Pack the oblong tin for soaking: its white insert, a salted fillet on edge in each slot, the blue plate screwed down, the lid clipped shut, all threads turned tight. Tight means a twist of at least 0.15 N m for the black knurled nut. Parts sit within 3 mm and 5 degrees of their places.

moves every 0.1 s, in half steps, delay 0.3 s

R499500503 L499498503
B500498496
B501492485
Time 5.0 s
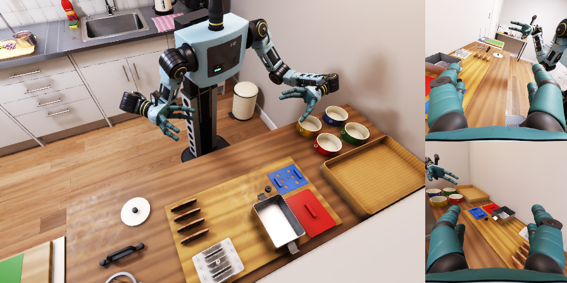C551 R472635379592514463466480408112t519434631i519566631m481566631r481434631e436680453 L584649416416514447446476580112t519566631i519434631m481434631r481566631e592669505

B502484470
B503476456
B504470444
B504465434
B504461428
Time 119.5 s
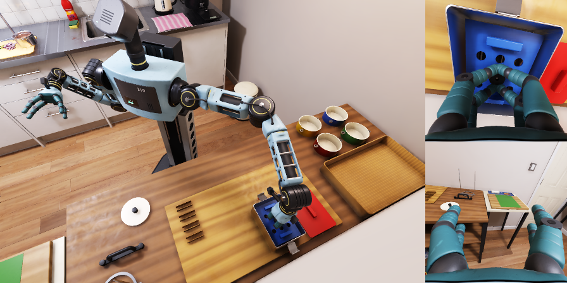C551 R320652411516514402404480482112t519434631i519566631m481566631r481434631e365697479 L559701314500600500594500534000t519506628i519499628m481497629r481504631e541628385

L500508500500624500500t499501503
L500512500500626500500t499498501
L500510500500626500500t500490495i500515492m500515491r500482490
L499508498501626502500t500479487i500531477m500531477r500466476
L499508498501614502500t499472478i500540462m500540462r500457460
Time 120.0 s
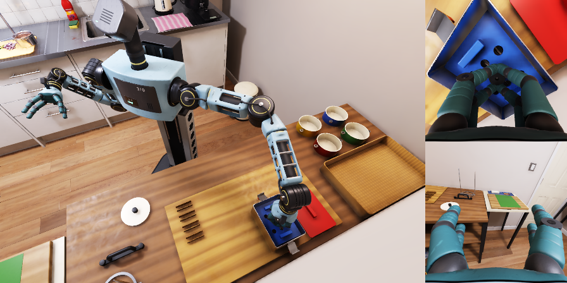C551 R319653412516514402404481482112t519434631i519566631m481566631r481434631e365697479 L559701314500600500582500443000t519506631i519498630m481497630r481505631e541628385

L499508498500594500500t499472479
L499510498500576500500m500539463
L499508498500566500500
L498508496501564502500
L497510499500562500500
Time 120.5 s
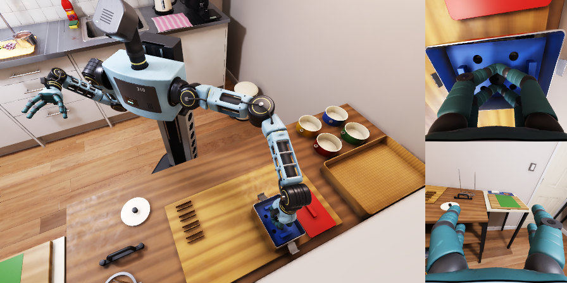C551 R319652412516514402404481482112t519434631i519566631m481566631r481434631e365697479 L559701314500600500516500401000t520504629i519498630m481499629r481505631e541628385

L497510499500562500500r500456458
L497510499500562500500m500537465
L497508499501564502500i500541461
L497508499501564502500
L497510499500564500500i500542460
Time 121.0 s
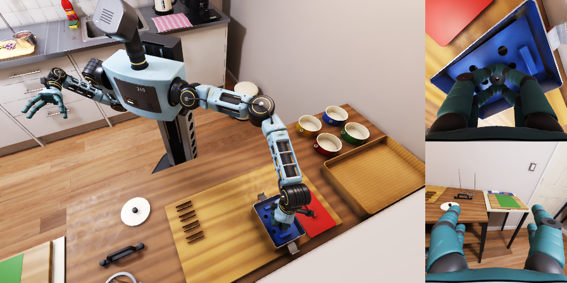C551 R319652412516514402404481482112t519434631i519566631m481566631r481434631e365697479 L559701314500600500469500405000t520504629i519497631m481501628r481506632e541628385

L497510499500562500500
L497508499500562500500i500543459r500453456
L497508499502562499500m500536466r500454457
L496508500502556499500
L496510500500544500500i500543459r500453456
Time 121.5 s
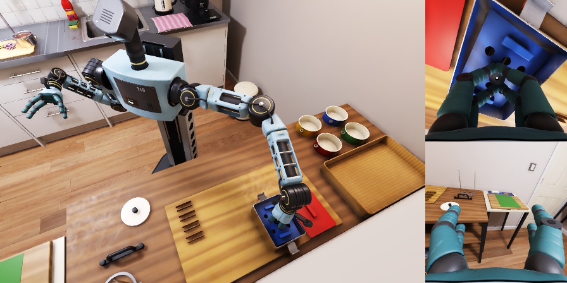C551 R319652412516514402404481482112t519434631i519566631m481566631r481434631e365697479 L560701314500600500428500430000t520504629i519495631m481501628r481508633e541628385

L496508500500532500500i500544459r500452456
L496508500500524500500t498474481
L497508499502522499500
L500500500500500500500r500452455
hold
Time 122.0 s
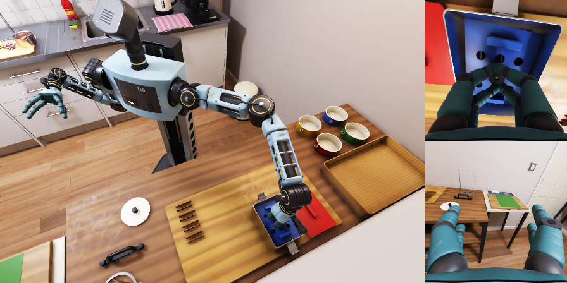C551 R320652411516514402404481482112t519434631i519566631m481566631r481434631e365697479 L560701314500600500410500456000t520503628i519495632m481502628r481509633e541628385

Lt499474481
hold
Lt499477483
Li500544458r500452456
Lt499481487i500540465m500531473r500456463
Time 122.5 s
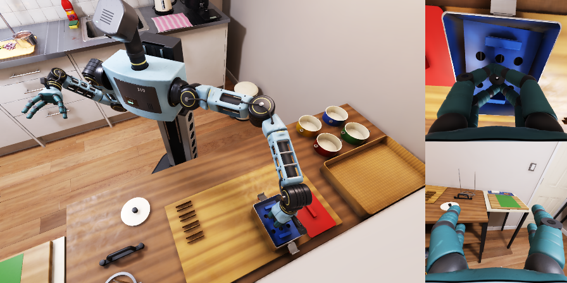C551 R320652411516514402404480482112t519434631i519566631m481566631r481434631e365697479 L560701314500600500410500456000t519501627i519494632m481502628r481509633e541628386

Lt499495497i500522485m500513491r500474483
Lt499511503i500497497m500489502r500500496
Lt499517505i500488500m500481504r500508498
Lt499516505i500489500m500482504
Lt499515504i500488501m500480505
Lt500506501m500484503
Lt500501500i500498500m500494501
Lm500499500
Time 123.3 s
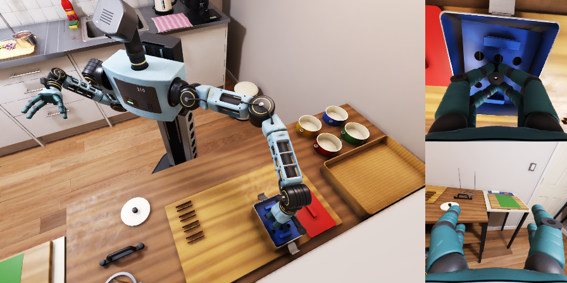C551 R319652411516514402404481482112t519434631i519566631m481566631r481434631e365697479 L559701314500600500410500456013t519515631i519486631m481489630r481515631e541628385

Lm500503500
Li500501500
Lt500499500
hold
Lt500501500i500499500m500499500r500501500
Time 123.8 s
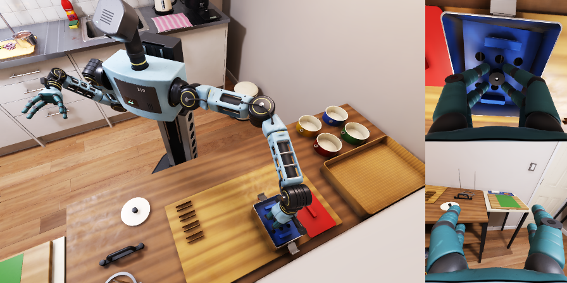C551 R320652411516514402404480482112t519434631i519566631m481566631r481434631e365697479 L560702313500600500410500456020t519518631i519482631m481481631r481517631e541628385

L499482503t500506500i500494500m500494500r500506500
L499456503
L511430504494500496500
L529414511484502494500
L549424518473502488500
L567450523465502485500
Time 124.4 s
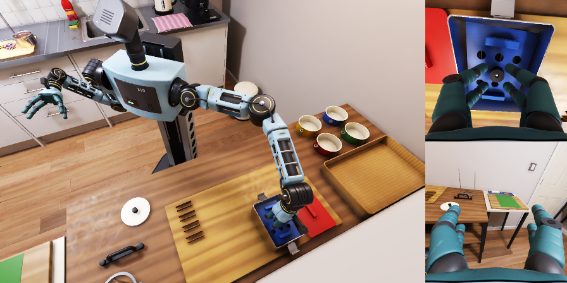C551 R320652411516514402404480482112t519434631i519566631m481566631r481434631e365697479 L560696314501600499410500456029t519523631i519478631m481478632r481522631e541625387

L577478527460502483500
L582492528457504482500
L584498529457504482500
L582500528456502480500
L582502528456502480500
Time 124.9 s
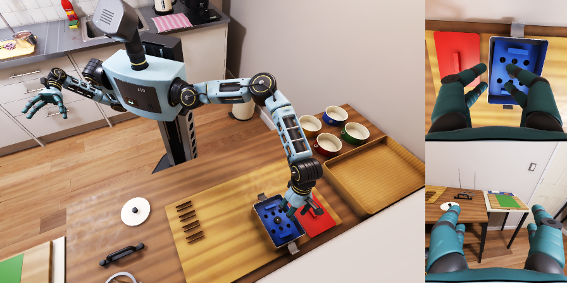C551 R320652411516514402404480482112t519434631i519566631m481566631r481434631e365697479 L575686317511596473409499458030t519523631i519477631m481477631r481523631e542611400

L581504526456502480500
L576520524461502480500
L569544522464502483500
L548562516475502487500
L527564508485500491500
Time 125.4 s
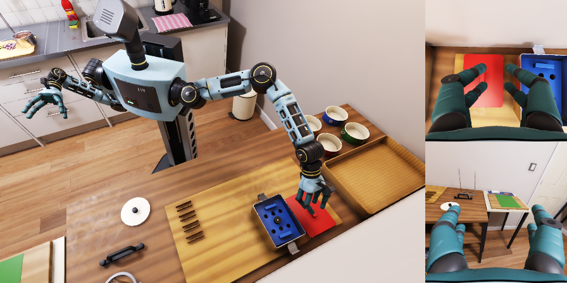C551 R320652411516514402404480482112t519434631i519566631m481566631r481434631e365697479 L593687322523579444408499460030t519523631i519477631m481477631r481523631e544613413

L507548501
hold
hold
L499500503
hold
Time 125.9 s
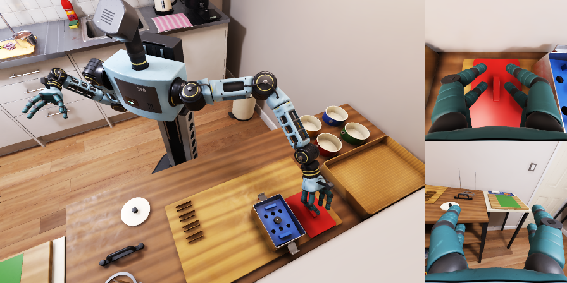C551 R320652411516514402404480482112t519434631i519566631m481566631r481434631e365697479 L600698324528571435408500461030t519523631i519477631m481477631r481523631e546623415

hold
L498500501
L498512501
L498526501
L498538501
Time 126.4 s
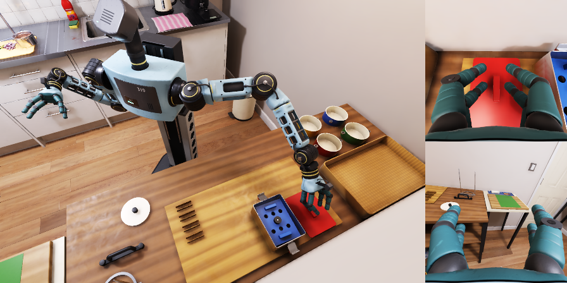C551 R320652411516514402404480482112t519434631i519566631m481566631r481434631e365697479 L600698324528571435408500461030t519523631i519477631m481477631r481523631e546623415

L497544499
L497538499
L498528501
L498516501
hold
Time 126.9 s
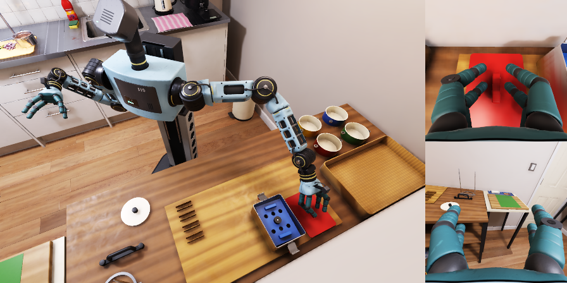C551 R320652411516514402404480482112t519434631i519566631m481566631r481434631e365697479 L600706324528571435408500461030t519523631i519477631m481477631r481523631e547628413

hold
hold
Lt500494500i500507500m500506500r500495500
Li500511500
Lt500494500i500506500m500506500r500495500
Lt500494500i500506500m500506500r500495500
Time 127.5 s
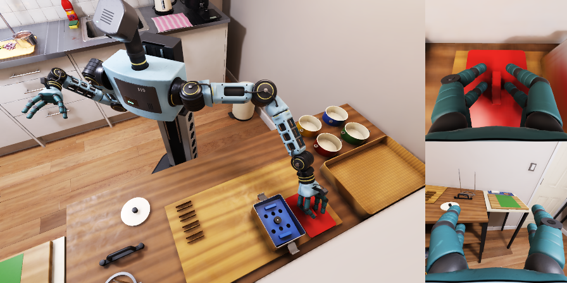C551 R320652411516514402404480482112t519434631i519566631m481566631r481434631e365697479 L600708324528571435408500461029t519522631i519478631m481477631r481522631e547630413

Lt500495500m500506500r500495500
Lt500499499i500502499m500502499r500499499
Lt500492497i500513495m500513495r500487496
Lt500499500i500501500m500502500r500496500
Lm500502500
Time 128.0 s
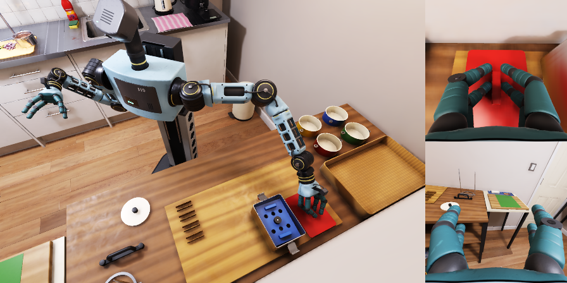C551 R320652411516514402404480482112t519434631i519566631m481566631r481434631e365697479 L600708324528571435408500461011t519514631i519486631m481485632r481516631e547630413

Lm500502500r500497500
L498494501r500496499
L498474501m500504499
L498448501r500495499
L496416502m500505499
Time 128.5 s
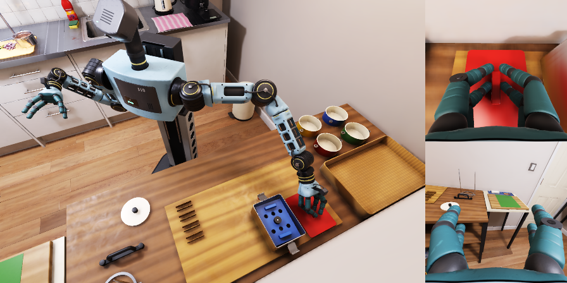C551 R320652411516514402404480482112t519434631i519566631m481566631r481434631e365697479 L600708324528571435408500461008t519512631i519488631m481485632r481515632e547630413

L489396500
L473384499r500495498
L455386496m500506498r500494498
L426408491e472412516
L401436488r500494498e462404499
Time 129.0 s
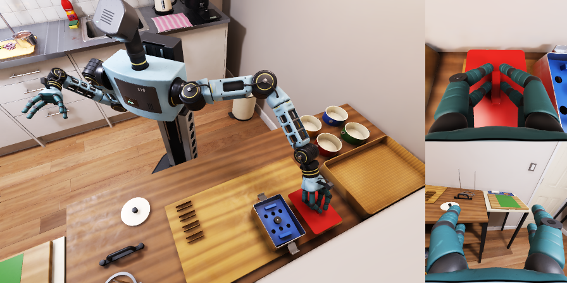C551 R320652411516514402404480482112t519434631i519566631m481566631r481434631e365697479 L599691324528571435408500460009t519513631i519488631m481485632r481514632e545618417

L390472487498504501500m500507497r500494497e452398471
L390498487e441396434
L413522490m500508497r500493497e445422419
L440532493e458452422
L469526498m500508497e478480450
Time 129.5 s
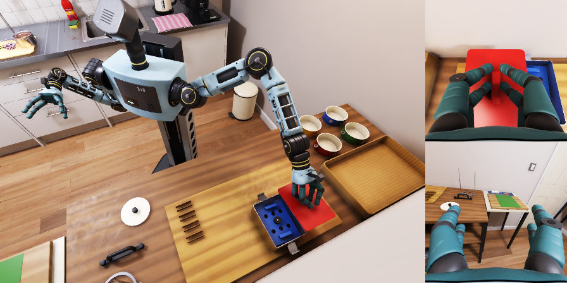C551 R320652411516514402404480482112t519434631i519566631m481566631r481434631e365697479 L579679322528570435408501461009t519513631i519488631m481486632r481514632e536595413

L487512501r500492497
hold
hold
Lm500509497r500491497
L498498501
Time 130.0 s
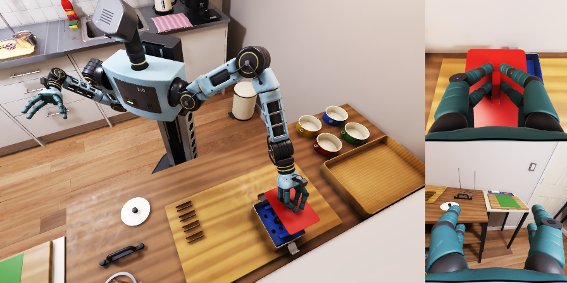C551 R320652411516514402404480482112t519434631i519566631m481566631r481434631e365697479 L572683321527571434408500462009t519513631i519488631m481486632r481514631e530589402

L491500493m500509496
L478502484502500499500
L461506471503502501500m500510496r500490496
L448510461
L448512460503502501500
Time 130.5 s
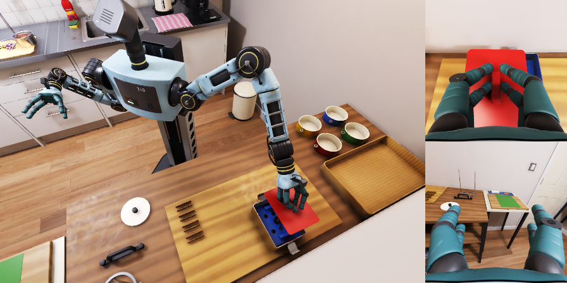C551 R320652411516514402404480482112t519434631i519566631m481566631r481434631e365697479 L571683319527571435408500462009t519513631i519488631m481486631r481514631e529588400

L454512465m500510496
L469516479r500489496
L485522491
L496526500m500511496
L499526503
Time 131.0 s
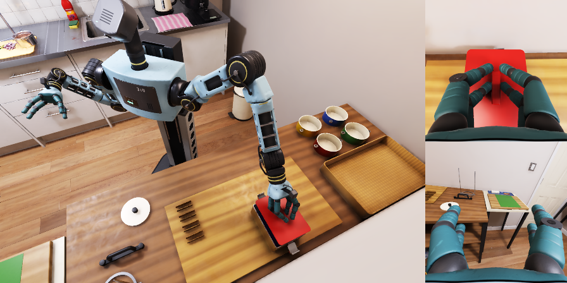C551 R320653411516514402404481482112t519434631i519566631m481566631r481434631e365697479 L561686311526572436407501463009t519513631i519488631m481486631r481514631e521586386

L499516503r500488496
hold
hold
L496498511501492502500m500512496r500488495
L493498518503484501500
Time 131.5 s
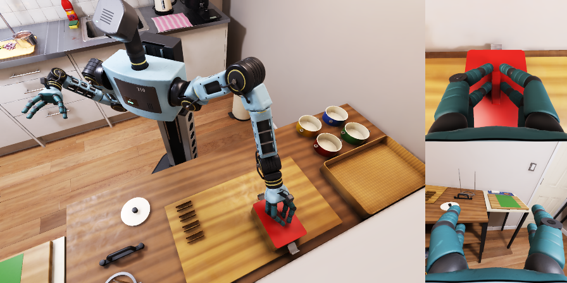C551 R320652411516514402404480482112t519434631i519566631m481566631r481434631e365697479 L560691311526572436407500463009t519513631i519488631m481486631r481514631e521588383

L491498524503478501500
L489498529503476501500m500513495r500487495
L486498532503474501500e451486473
L487496534500472500500e459486481
L487496534500472500500m500514494e473488494
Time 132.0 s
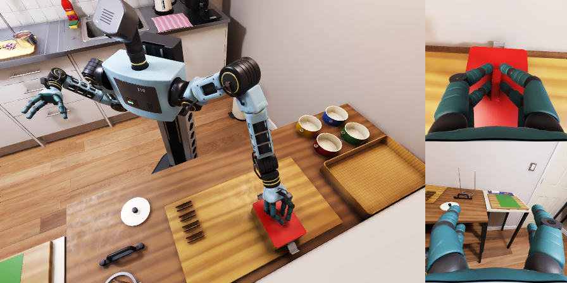C551 R320652411516514402404480482112t519434631i519566631m481566631r481434631e365697479 L560691314532573439412500453009t519513631i519488631m481486632r481513631e515586378

L488498533500474500500e490488507
L488498532500474500500r500487494e499490513
L489498529499476498500m500515494e504492514
L491498524m500515493r500486494
hold
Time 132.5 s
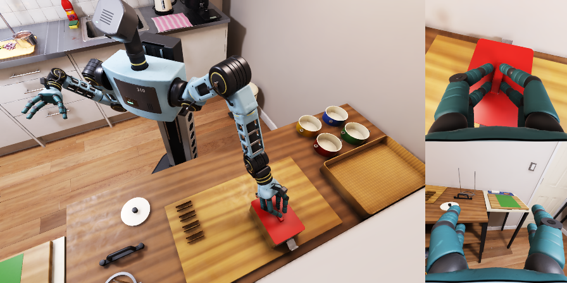C551 R320652411516514402404481482112t519434631i519566631m481566631r481434631e365697479 L558691320544572447423500436009t519513631i519488631m481486632r481514631e510584377

hold
L496498506501498502500m500516493
Lr500485494
Lm500516492
Lt500495500i500505500m500510496r500492497
